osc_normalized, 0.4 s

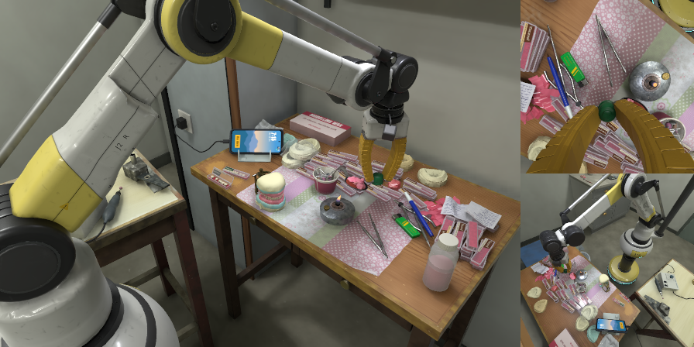R 416 -578 100, 0 -1 -100, -3 100 -1, 22. Camera -336 -349 649, 82 5 -57, 3 -100 -5

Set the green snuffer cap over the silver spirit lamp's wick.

[-0.074, 0.416, -0.017, -0.001, -0.010, -0.450, 0.67]
